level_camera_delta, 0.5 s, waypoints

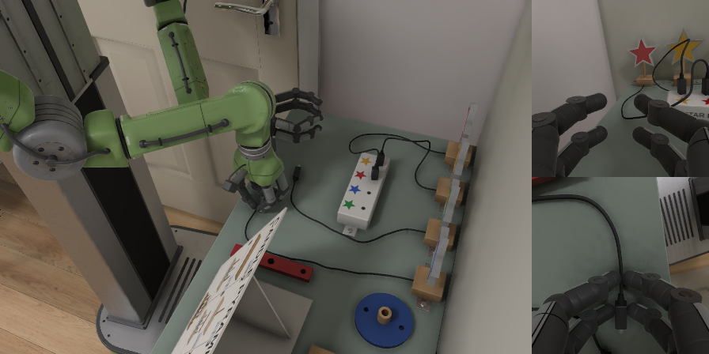R -62 766 616, 1 100 1, -81 0 58, 0, tips 18 -6 147, 18 10 147, -18 14 147, -18 -13 147. L 57 704 795, 100 6 0, -2 18 -98, 25, tips 19 20 146, 18 -21 146, -18 -21 147, -18 21 147. Base. Camera 782, -5 75 66, 100 7 0

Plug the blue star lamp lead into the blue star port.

R516461498482483492499t500509497i500489496m500493496r500507496 L500500500500500500501t500500500i500500500m500500500r500500500 B500500500
